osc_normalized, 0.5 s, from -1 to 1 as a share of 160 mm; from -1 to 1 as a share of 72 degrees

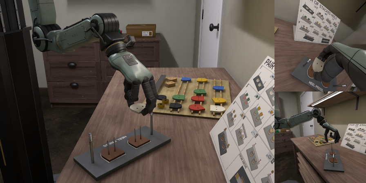R 529 -211 128, 0 1 -100, 85 -52 0, 51, tips 20 20 149, 30 90 150, 8 91 150, -13 51 67. Base. Camera 737 -925 452, -27 90 -35, 96 28 -2

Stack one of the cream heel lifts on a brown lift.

[-0.008, -0.098, -0.221, 0.002, -0.001, -0.016, 0.36, 0.000, 0.000, 0.000, 0.000, 0.000, 0.000, 0.000, 0.000, 0.000, 0.000, 0.000, 0.000, 0.000, 0.000, 0.000]
